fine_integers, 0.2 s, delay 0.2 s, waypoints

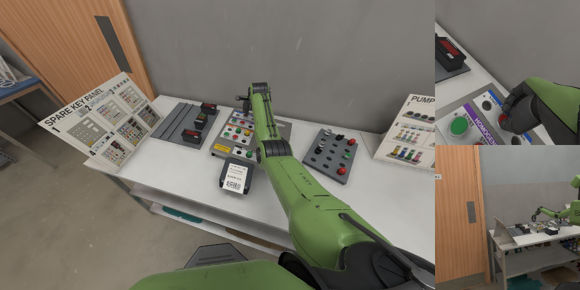R 756 -233 86, 2 0 -100, 99 -17 2, 14, tips 14 39 125, 24 68 125, 7 68 125, -10 40 66. Base. Camera 121 -7 584, 65 -7 -76, -10 -99 0
75640,-23262,8563,23955,20154,175,1398,1391,3929,12463,2399,6808,12499,654,6848,12550,-985,4023,6619,0,0,0

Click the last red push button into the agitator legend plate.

75761,-23363,6852,24045,20199,4,0,1688,5430,11909,2300,6123,12400,553,5948,12279,-985,4023,6319,3,0,3
